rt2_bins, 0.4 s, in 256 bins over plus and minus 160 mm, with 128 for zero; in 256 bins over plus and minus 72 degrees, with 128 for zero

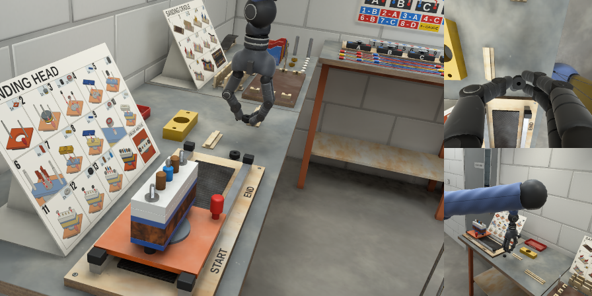R 586 -431 103, -1 0 -100, -100 8 1, 16, tips 0 -21 176, 15 16 177, -15 20 178. Base. Camera 494 626 521, 12 -89 -44, -98 -19 10

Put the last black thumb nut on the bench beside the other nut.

0 128 128 78 128 128 128 253 128 128 128 128 128 128 128 128 128 128 128 128
